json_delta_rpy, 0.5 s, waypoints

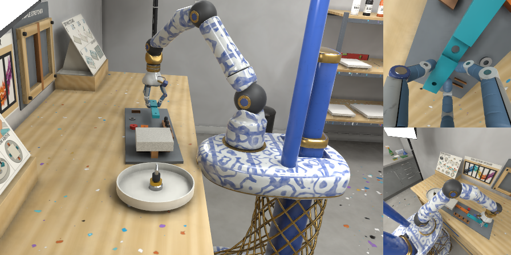R 411 -352 932, 0 1 -100, 99 12 1, 32, tips 0 -29 147, 18 12 145, -18 12 145. Base. Camera 357 1231 1475, -8 -92 -38, -100 5 8

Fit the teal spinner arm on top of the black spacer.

{"arm": {"position": {"x": -6.8, "y": 112.3, "z": 40.0}, "rotation": {"roll": 0.7, "pitch": 1.1, "yaw": -1.3}, "grip": 0.13, "thumb": {"thumb_x": 0.0, "thumb_y": 14.1, "thumb_z": -5.0}, "index": {"index_x": -2.9, "index_y": -10.2, "index_z": -3.2}, "middle": {"middle_x": 2.0, "middle_y": -8.3, "middle_z": -2.1}}, "base": {"forward": -0.1, "left": 0.1, "turn_left": 0.0}}
